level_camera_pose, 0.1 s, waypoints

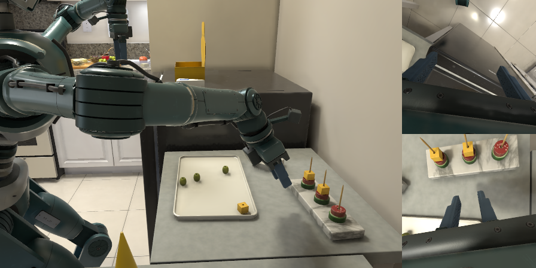R 186 336 617, 49 87 12, 24 0 -97, 32. L -286 122 1097, 0 100 0, -40 0 92, 110. Base. Camera 430, 0 35 94, 100 0 0
R546584404549587512524500403032 L428530524500600500460500592110 B500500500

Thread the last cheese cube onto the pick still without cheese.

R528589403546587519537500407032 L429530524 B500501500
